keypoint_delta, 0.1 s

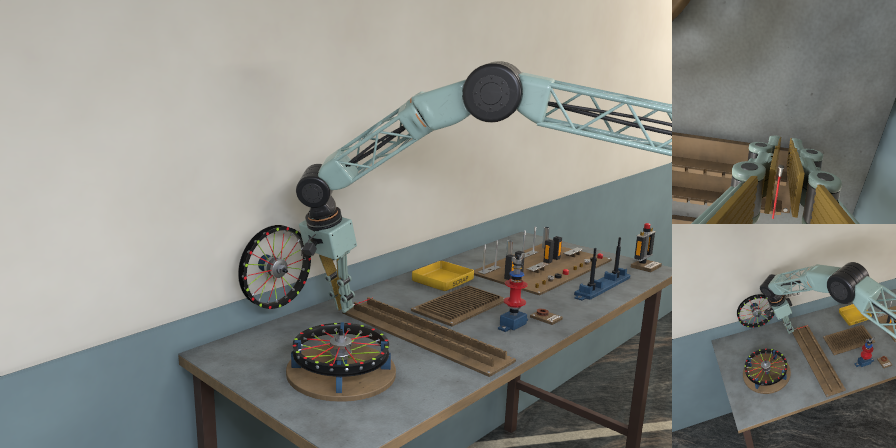R 16 687 1641, 19 97 18, -68 0 73, 10. Base. Camera 733, 0 28 96, 100 0 0

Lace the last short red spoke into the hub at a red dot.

R503507503503499497497499504 B500500500
